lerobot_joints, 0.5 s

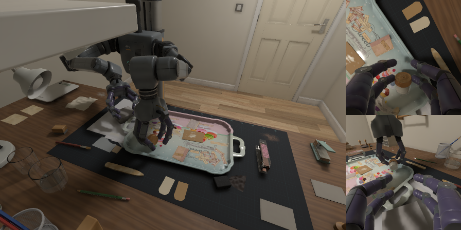R joints 81 15 -76 88 -135 41 -51, 696 295 78, 64 68 -37, 73 -69 0, 50, tips 22 -35 176, 22 34 176, -22 34 176, -22 -34 176. L joints 87 38 -49 38 -132 104 -42, 796 487 59, 11 15 -98, 85 -52 1, 32, tips 22 26 176, 22 -25 175, -22 -29 177, -22 30 177. Torso joints 325. Camera 1192 692 506, -76 -27 -59, -35 94 3
{"right_j1.pos": 81.0, "right_j2.pos": 14.8, "right_j3.pos": -75.7, "right_j4.pos": 88.4, "right_j5.pos": -135.4, "right_j6.pos": 41.3, "right_j7.pos": -51.3, "right_grip.pos": 33, "right_thumb_x.pos": 22.1, "right_thumb_y.pos": -34.9, "right_thumb_z.pos": 176.0, "right_index_x.pos": 22.1, "right_index_y.pos": 34.4, "right_index_z.pos": 176.0, "right_middle_x.pos": -22.1, "right_middle_y.pos": 34.4, "right_middle_z.pos": 175.9, "right_ring_x.pos": -22.1, "right_ring_y.pos": -34.2, "right_ring_z.pos": 175.9, "left_j1.pos": 87.3, "left_j2.pos": 38.4, "left_j3.pos": -48.7, "left_j4.pos": 38.2, "left_j5.pos": -132.3, "left_j6.pos": 103.8, "left_j7.pos": -41.6, "left_grip.pos": 21, "left_thumb_x.pos": 22.1, "left_thumb_y.pos": 25.7, "left_thumb_z.pos": 175.7, "left_index_x.pos": 22.1, "left_index_y.pos": -25.5, "left_index_z.pos": 175.4, "left_middle_x.pos": -22.1, "left_middle_y.pos": -29.5, "left_middle_z.pos": 176.6, "left_ring_x.pos": -22.1, "left_ring_y.pos": 29.7, "left_ring_z.pos": 176.8, "t1.pos": 325.0}

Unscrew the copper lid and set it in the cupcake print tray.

{"right_j1.pos": 80.9, "right_j2.pos": 14.8, "right_j3.pos": -75.7, "right_j4.pos": 88.4, "right_j5.pos": -135.5, "right_j6.pos": 41.3, "right_j7.pos": -51.3, "right_grip.pos": 33, "right_thumb_x.pos": 22.1, "right_thumb_y.pos": -34.8, "right_thumb_z.pos": 175.4, "right_index_x.pos": 22.1, "right_index_y.pos": 34.6, "right_index_z.pos": 175.6, "right_middle_x.pos": -22.1, "right_middle_y.pos": 34.8, "right_middle_z.pos": 176.0, "right_ring_x.pos": -22.1, "right_ring_y.pos": -35.2, "right_ring_z.pos": 175.9, "left_j1.pos": 79.5, "left_j2.pos": 48.6, "left_j3.pos": -49.1, "left_j4.pos": 64.4, "left_j5.pos": -134.5, "left_j6.pos": 97.6, "left_j7.pos": -41.7, "left_grip.pos": 21, "left_thumb_x.pos": 22.1, "left_thumb_y.pos": 25.9, "left_thumb_z.pos": 175.8, "left_index_x.pos": 22.1, "left_index_y.pos": -25.8, "left_index_z.pos": 175.5, "left_middle_x.pos": -22.1, "left_middle_y.pos": -9.0, "left_middle_z.pos": 170.6, "left_ring_x.pos": -22.1, "left_ring_y.pos": 7.1, "left_ring_z.pos": 169.8, "t1.pos": 325.4}
